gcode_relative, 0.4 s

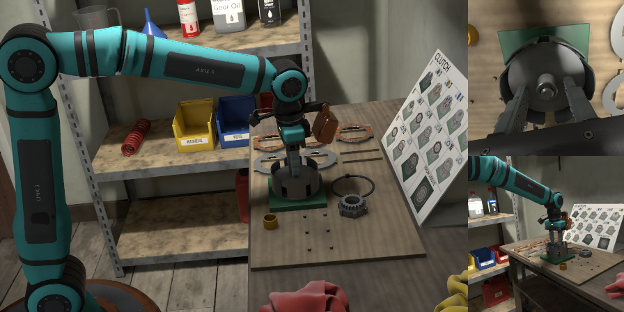R 699 -1 101, 0 0 -100, 9 100 0, 46. Camera 402 -1146 793, 12 87 -48, 97 -20 -13

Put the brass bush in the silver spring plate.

G91 G1 X-50.4 Y-55.0 Z13.4
